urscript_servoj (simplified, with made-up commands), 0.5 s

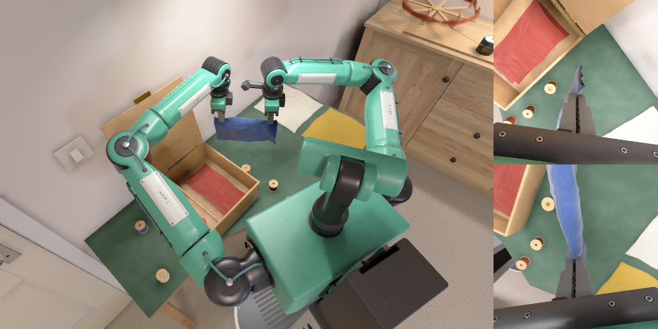R joints 104 39 -83 110 105 -101 15, 512 -146 259, 0 0 -100, 85 -53 0, 2. L joints 109 15 -94 81 -73 93 -56, 614 3 257, 0 1 -100, 84 -54 0, 2. Torso joints 537. Base. Camera -95 275 1019, 51 -27 -82, -49 -87 -2
right: servoj([1.8072, 0.6807, -1.4470, 1.9203, 1.8383, -1.7619, 0.2634])
right: rq_move(250)
left: servoj([1.8949, 0.2594, -1.6453, 1.4180, -1.2710, 1.6298, -0.9812])
left: rq_move(250)
set_torso([0.537])
set_base([0.000, 0.000, 0.0000])

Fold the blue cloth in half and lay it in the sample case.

right: servoj([1.8529, 0.5575, -1.4684, 1.9643, 1.8922, -1.7059, 0.6793])
right: rq_move(255)
left: servoj([1.8947, 0.3328, -1.6371, 1.4758, -1.2787, 1.6405, -1.2386])
left: rq_move(255)
set_base([0.000, 0.000, -0.0004])
